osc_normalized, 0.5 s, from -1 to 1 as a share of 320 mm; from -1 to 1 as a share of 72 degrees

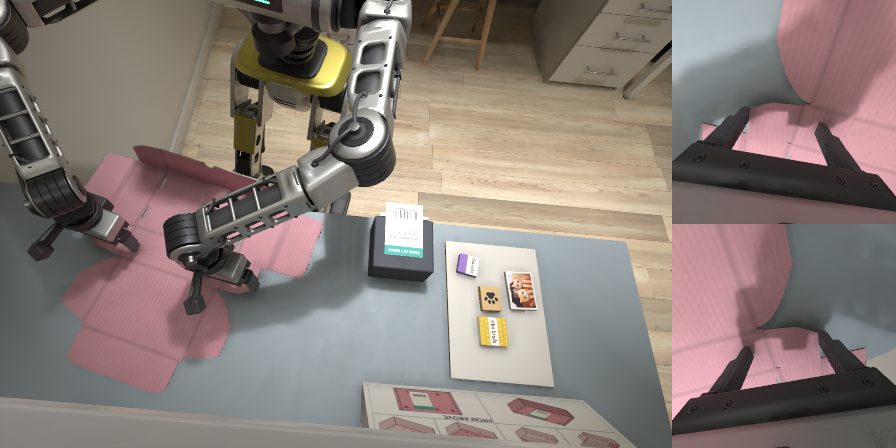R 520 -182 846, 0 -11 -99, -1 -99 11, 91. L 522 83 846, -1 12 -99, 0 -99 -12, 92. Base. Camera 657 304 1586, -39 -7 -92, -30 95 5

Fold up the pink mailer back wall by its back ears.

[-0.001, -0.032, 0.028, 0.115, 0.000, 0.000, -0.63, -0.003, 0.034, 0.031, -0.111, -0.001, -0.002, -0.65, 0.000, 0.000, 0.000]
